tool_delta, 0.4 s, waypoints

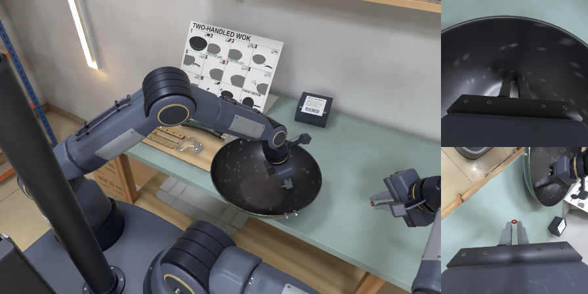R 378 590 458, -23 82 52, -41 -57 71, 10. L 209 720 634, 36 93 6, 18 -1 -98, 14. Base. Camera 746, 0 67 74, 100 0 0

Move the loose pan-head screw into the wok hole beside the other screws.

R500500500500500500498 L499499501500500500500 B500500500
